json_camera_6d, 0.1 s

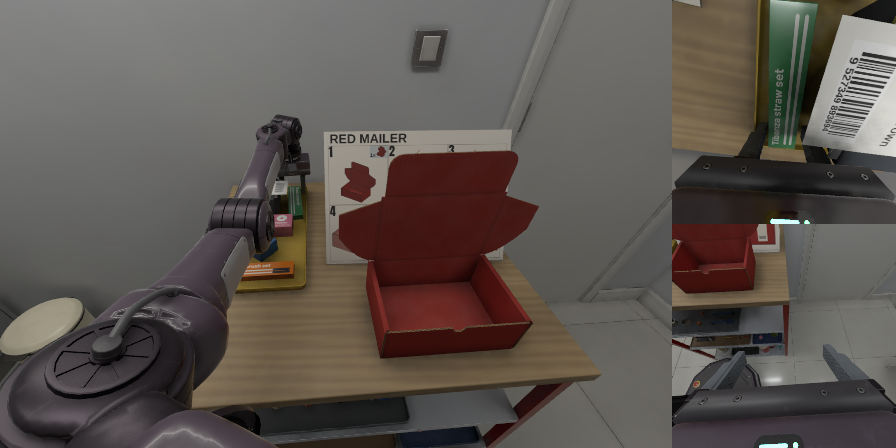R 432 274 184, -3 16 99, 100 -9 5, 110. L -134 -108 875, -2 67 74, -99 9 -10, 48. Base. Head 40 38. Camera 1327, 0 -79 -62
{"right": {"position": [0.432, 0.274, 0.184], "rotation": [-0.094, -0.983, 0.155, 0.995, -0.088, 0.047], "gripper": 0.110}, "left": {"position": [-0.134, -0.108, 0.875], "rotation": [0.136, 0.736, -0.663, -0.991, 0.089, -0.104], "gripper": 0.048}, "base": [0.000, 0.000, 0.000], "head": [0.701, 0.661]}

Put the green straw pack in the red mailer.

{"right": {"position": [0.432, 0.274, 0.184], "rotation": [-0.094, -0.984, 0.154, 0.995, -0.088, 0.046], "gripper": 0.110}, "left": {"position": [-0.134, -0.108, 0.875], "rotation": [0.138, 0.736, -0.663, -0.990, 0.090, -0.107], "gripper": 0.045}, "base": [0.000, 0.000, 0.000], "head": [0.698, 0.661]}
